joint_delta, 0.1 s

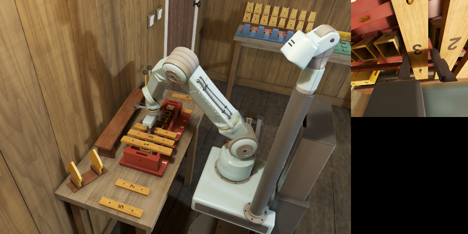R joints -23 36 -41 122 30 42 119, 477 -65 104, 0 0 -100, -4 100 0, 40. Torso joints 517. Base. Camera 59 870 979, 24 -75 -62, -94 -35 5

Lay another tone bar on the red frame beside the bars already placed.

R491478480494461527499500 B500500500
